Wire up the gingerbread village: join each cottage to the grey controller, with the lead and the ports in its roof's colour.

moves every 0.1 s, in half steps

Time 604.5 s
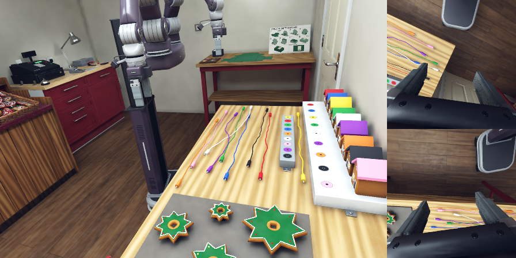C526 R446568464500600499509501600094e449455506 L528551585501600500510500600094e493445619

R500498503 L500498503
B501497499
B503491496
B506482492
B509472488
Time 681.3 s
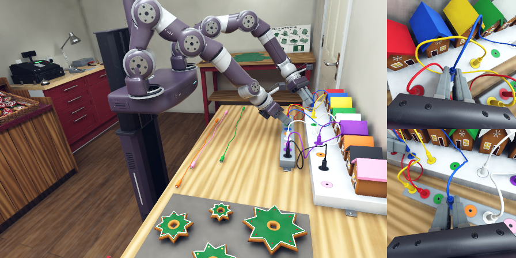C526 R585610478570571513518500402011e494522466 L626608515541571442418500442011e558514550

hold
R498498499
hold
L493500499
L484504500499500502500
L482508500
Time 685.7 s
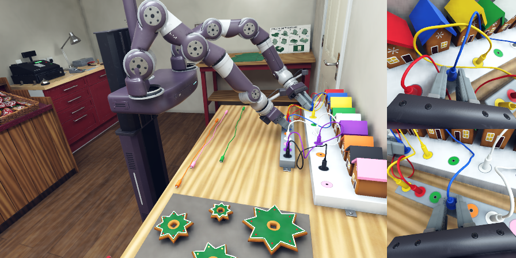C526 R586616478569571513518500402022e497526466 L627612515546561436419500442022e559522552

R493490499 L493492502
R484464497497498500500 L485464514504502498500
R473434495493496505500 L479434524510504495500
R471430494484492510500 L478424526520510488500
R474444494476488516500 L482434521529512485500
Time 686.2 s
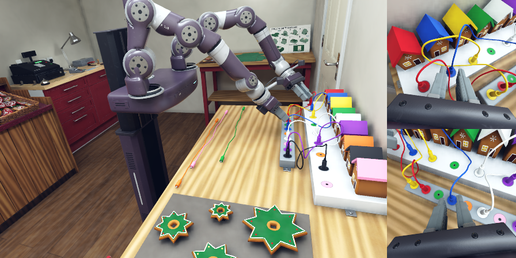C526 R581604477566575510522493403022e493514466 L623601520547565440416511446022e556510554

R482452493473486519500 L486444517533512483500
R485454493472488521500 L487448515536512483500
R484454491470488519500 L481450516536512486500
R479452490469488521500 L474448518537510487500
R475454489471488522500 L466454521539508488500
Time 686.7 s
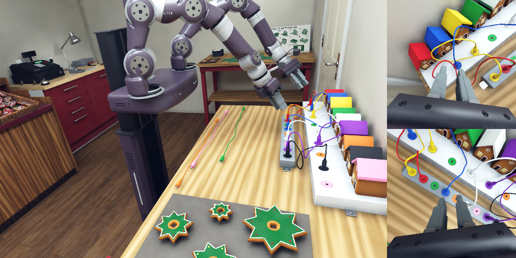C526 R578593475551586496536474410022e498496469 L619588525552574458415537461022e547493550

R474458488472488523500 L462458526540506490500
R472462487472488523500 L455466528539506494500
R467464483474490525500e497474513 L449472532539504497500
R463466482474490525500e494480510 L440480536541504501500
R457470479472490526500e494484510 L433486538541504504500
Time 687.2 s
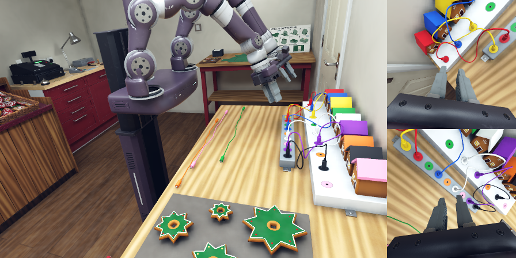C526 R570584471534592479551463422022e498487472 L607581533554583483416550480022e533481547

R451474477472490526500e494486508 L428492538542504507500
R445480475474490528500 L424502543542502507500
R439486469477490527500 L421508543540502508500
R432494466478490529500 L420512545539504512500
R426502463480490530500 L419518546538504514500
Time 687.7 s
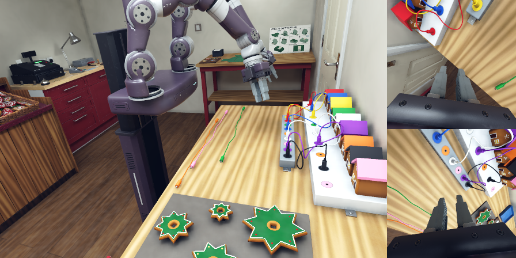C526 R555580464514591461567462436022e495483474 L587582544547587512412547500022e521476544

R422508459480490530500 L421526546540504515500
R416516457480488530500 L421530543538504517500
R411524456481488531500 L424532543538504517500
R409534456483488533500 L428536541535506517500
R409542456484488534500 L431540538537506518500
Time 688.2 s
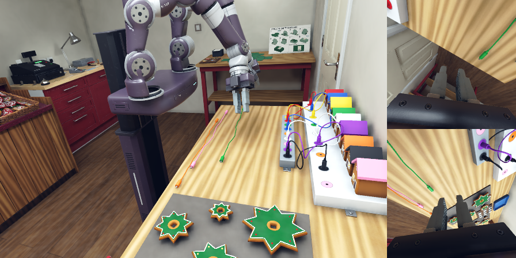C526 R533587453495585448582474449022e494483473 L569592555536585538407531518022e520479541

R413552457486488532500 L439546535537506518500
R419558460486486532500 L446550530536508520500
R429568466487486531500 L455552525533508520500
R442574472488486532500 L463554519533508520500
R460572482489486528500 L477552512530508518500
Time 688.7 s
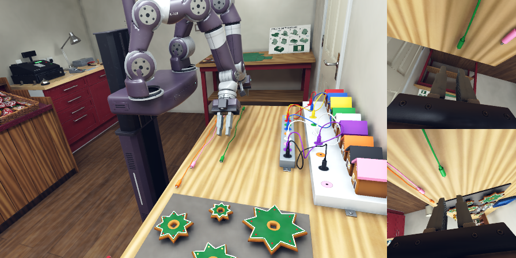C526 R515604444479574436592494462022e501495475 L557606562525575561405507530022e530493532

R478562489492488522500 L486546507525508514500
R490536497497492513500 L493526502
R494512500 L494508500503502503500
R496500502
hold
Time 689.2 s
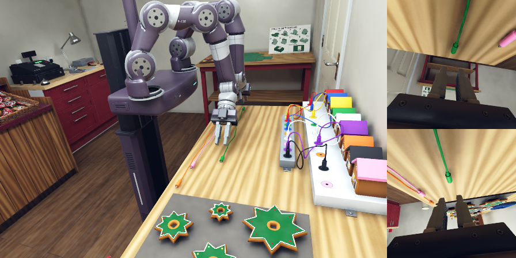C526 R513611443476571433594500467022e506504477 L556611562523571567406500533022e534502527

R498504499 L498504499500502500500
R498532496500498497500 L497532500500506500500
R495562493 L496560502500510500500
R497564497 L499562502
R498548499500498500500 L497546500
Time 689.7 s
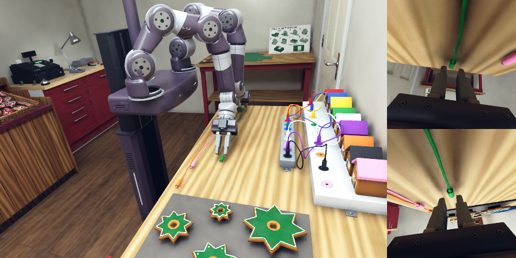C526 R513622442477570433595500468022e509513477 L556622563526571566407499537022e537511525

R497528500 L496528499
R497516500 L496516499
R497508500 L497506500
hold
hold
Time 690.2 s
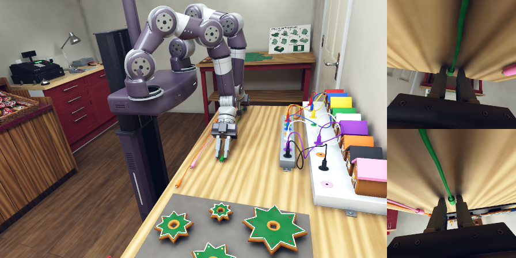C526 R513625442478570432595500468022e511517478 L556625563527571566407500538022e538515525

R498502499501500498478 L498502499500500500477
hold
R500502500
hold
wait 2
R513470503504502493500e481468492 L501468493493498499500e500502503
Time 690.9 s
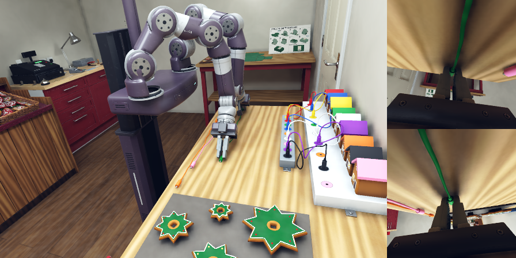C526 R513625443478570433595499468011e510517478 L556625562527570566407501538011e538515525

R526438509506506484500 L506434481485494495500
R532426512509510474500 L511420472477490491500
R529436512509512468500 L508430472471488488500e447412534
R536440513510512467500 L513436466469488487500
R542444515510512467500 L517440462469488487500
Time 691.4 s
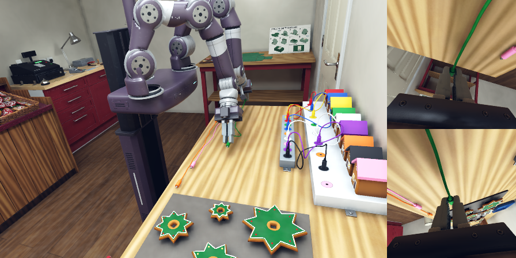C526 R521609446490579440590481460011e501500475 L559608556529580552406515529011e528494531

R549446516511510465500 L521442457469488487500
R554450517511510465500 L522446453468488488500
R558452521514510465500 L522450450467490490500
R563452522516510466500 L524452447467490490500
R569454524516508466500 L525456443467490490500
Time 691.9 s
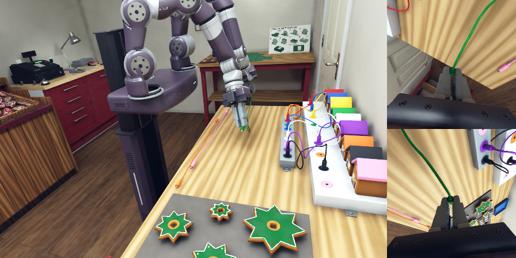C526 R536596451511586450576460448011e493488472 L565594543534589531406531513011e520480536

R574458527516508466500 L526460438467490490500
R579464528516508466500 L529466435465492491500
R583466529519508466500 L530472434465492491500
R586472531520506467500 L532478432464492493500
R591476533522506468500 L531482429465490494500
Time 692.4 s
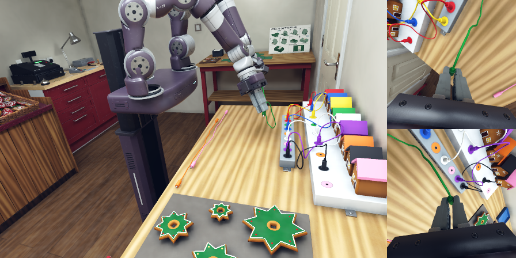C526 R558587458533586462558450436011e492486471 L573586527539592506408540494011e517474537

R593482532523506470500 L531490429464490496500
R596488535524506468500 L531496429463492497500
R598496536526508470500 L531500429464492499500
R596500535528508474500 L530502431464490499500
R595502534529508475500 L529504432465490501500
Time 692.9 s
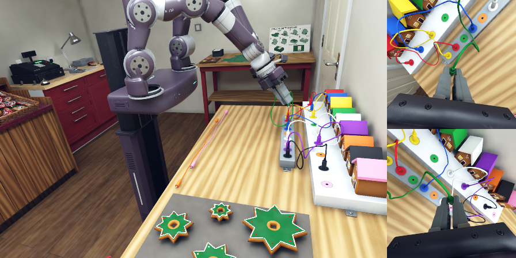C526 R583585467552582477540453422011e500493471 L581585508542589481410536474011e521476534

R592502534531508476500 L526506436463490503500
R586508531534508479500 L524512441465490504500
R579514531534510482500 L521518447466488505500
R569522527534512485500 L516526453465486507500
R557530522534514487500 L511534462467486508500
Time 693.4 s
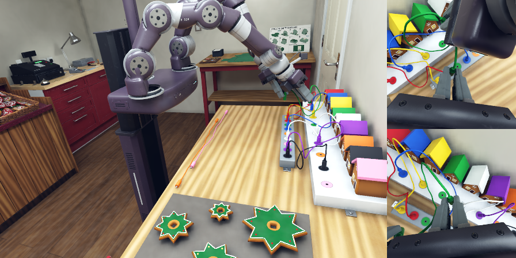C526 R605588475564577495526472407011e512503471 L588589493541581458413521456011e529484532

R541536517533514489500 L508540472467486508500
R528544513533516489500 L504546480469486508500
R513554509531516492500 L499556489472486508500
R503564505525514495500 L495566496478488507500
R499564502515508497500 L494564500
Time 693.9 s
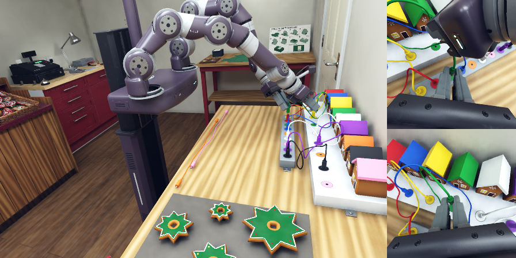C526 R613600478570571506511497401011e517516469 L590602488541572443418501443011e537498532

R496556499 L494554500496498502500
R496534499 L494532500
L494512500
R494500500
L497498500
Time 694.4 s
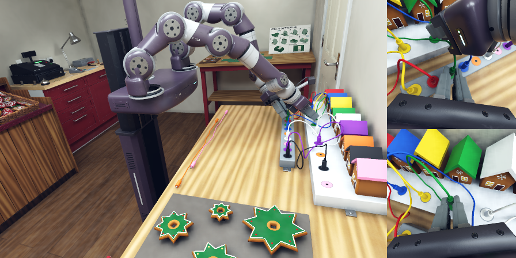C526 R613608478570571507510500401011e517524469 L589609489541571442418500442011e540505531

hold
hold
hold
hold
L498500499
hold
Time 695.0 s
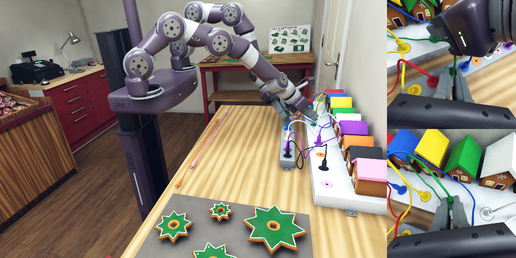C526 R613608478570571507510500401011e517524469 L589610488541571442418500442011e540505531

hold
hold
R498508499501500498500 L501504498
R498516499 L503510497500500497500
R498522499501500498500 L501516496
R500518500 L498516499
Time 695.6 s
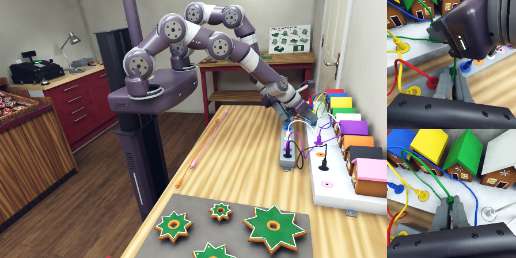C526 R613612478571570508510501401012e517527469 L590612488541570442418500442011e541508530

R496520499500500500500 L496518502502500501500e512514495
R494522500500500503500 L495522503503498503500
R493530499499500507500 L495528503506498505500
R492534501 L493534505508500506500
R490534499
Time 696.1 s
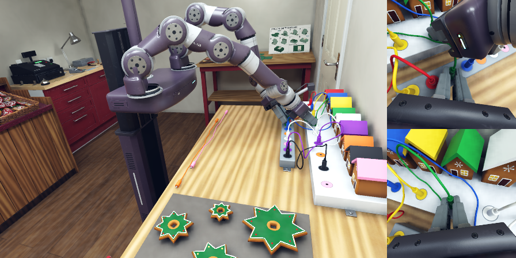C526 R613614478571570508510501401011e519530469 L590615488542571443418501442011e542510530

L495524503
hold
hold
R494512500499502504500
R497500500500502500510
R499496502500500500506
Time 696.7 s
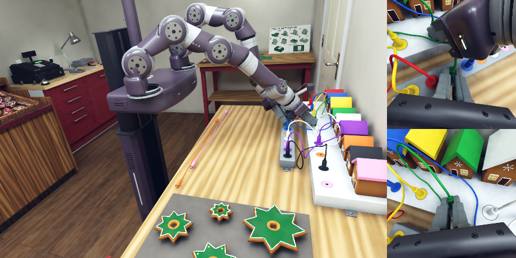C526 R613614478571570507510501400013e517531469 L590615488541571443418501442011e542511530

hold
R500498500500500500500
hold
R500496500
R500490500500500500483
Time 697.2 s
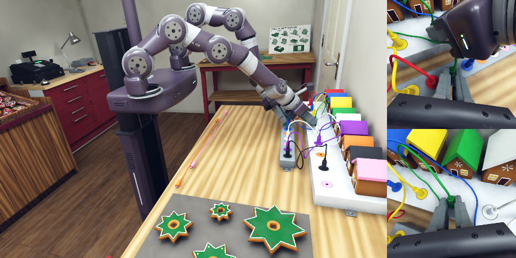C526 R612613478571570507510501400017e517530469 L590615488541571443418501442011e542511530

hold
hold
hold
hold
R502504501500500500500
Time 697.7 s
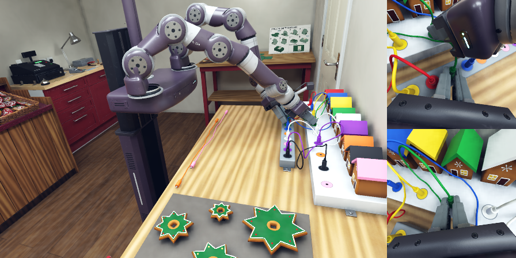C526 R612613478570571507510501400011e517529469 L590615488541571443418501442011e542510530

R500514500500500503500
R497524500500500506500
R496530499499500507500
R494532500
hold
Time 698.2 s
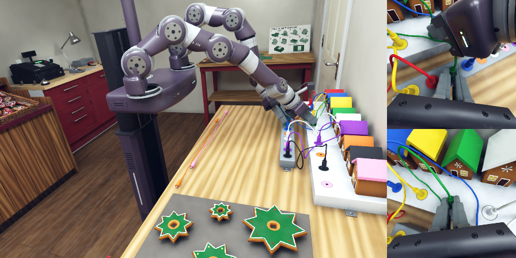C526 R613613478571570507510501400011e519530469 L590615488542571443419501442011e543511530

hold
R497516500500500503500 L496510502502500504500
R497500500500500500511 L497502500499500502511
R497498500500500500500 L497498500
R499496502 L498498499500500500500
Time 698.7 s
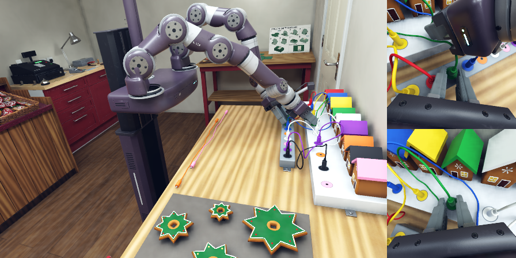C526 R613613478571570508510501400022e517530469 L591615488541570442419500442022e542511530

hold
R490490499 L493492502
R479464497496498502500 L488466511
R468434494492494503500 L483438520504502498500
R465424494482488509500 L482430521514508496500
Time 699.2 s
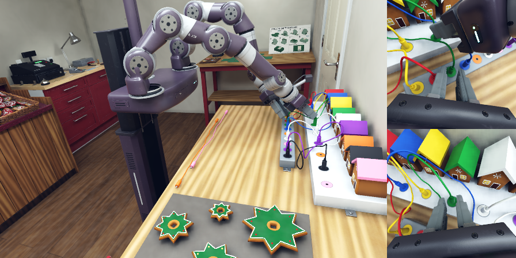C526 R609604478570571507513497401022e514522468 L588607491542571443418502443022e540504532

R467434493473484514500 L484440518522512493500
R469442490469482515500 L490448515529514491500
R468446486469482518500 L491452513529514491500
R459450481469484518500 L487452512531512492500
R449452477469484521500 L483452514529512493500
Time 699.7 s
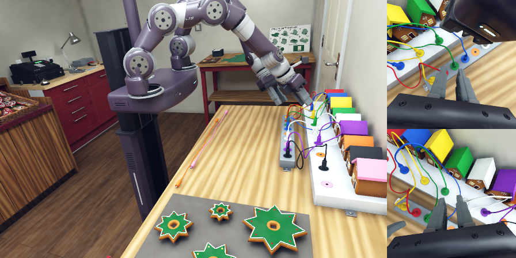C526 R601590474559581495529474408022e514499470 L585594495542580458413522455022e530489532

R437456472469486521500 L477454515531510495500
R426462466471486522500 L473458516531510495500
R414470459471486525500 L469464518531510495500
R404476452472488526500 L465468520532510496500
R394482449472490526500 L459472523533508499500
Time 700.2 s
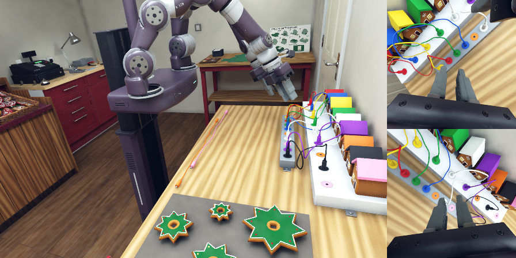C526 R580581464543588480547459421022e506484470 L578584500543587477411536471022e518479532

R391488446475490526500 L455476525531508500500
R388496446478492526500 L450482528533508502500
R391500446481492526500 L444488529533508502495
R389504445482492524500 L439492532533506504500
R389506445483494523500 L435498534533506504500
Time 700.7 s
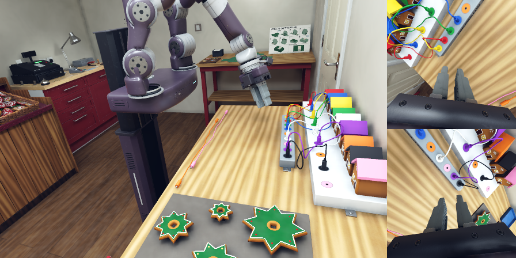C526 R553581450527591467562458434022e495475466 L565580507541591500409541488017e508474532

R389510448483494523500 L430502535532506506500
R389512448485494524500 L428506538530508508500
R389514448485494524500 L427512540532508509500
R389516448486494525500e469500484 L427518540532506509500
R392520448488494524500e472504484 L425522539531506510500e491506474
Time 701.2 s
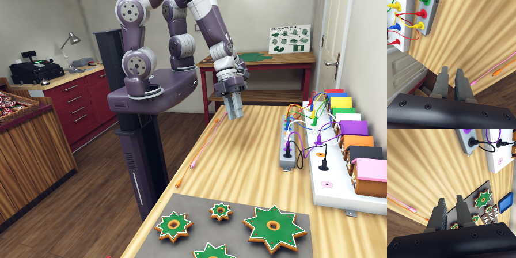C526 R525584437511590457573463443022e486472463 L546584516536590522407536504017e501472530

R392522448488492524500 L424526540532508512500
R394524449488492524500 L425528539532508512500
R393528450486492525500 L428534538531506513500
R394532452486492525500 L433538535529506512500
R397536451486492525500 L437542533528508513500
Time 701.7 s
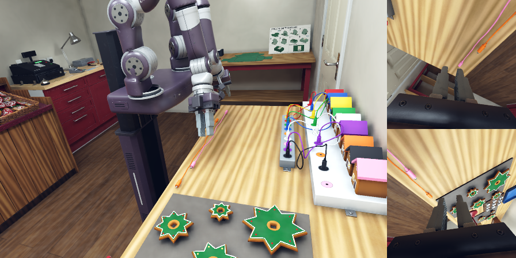C526 R499592424497585448584474452022e482475458 L528593526530584544405524519017e500477519

R400540454488492526500 L443544530528508513500
R401546455487490531500 L450548528528508513500
R412554459486488532500 L459552523528508513500
R425560465486488532500 L469554518527510515500
R450558476487488531500 L480552512522510514500
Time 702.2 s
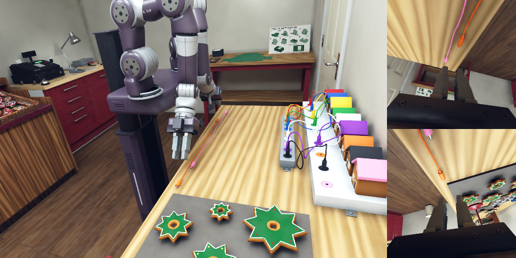C526 R477605413481575437593493463022e488490450 L517606531525574563405506531017e500493502

R471550488489490525500 L489544507518508513500
R487530497493494515500 L495526503
L497508503503500503500
hold
R497498503
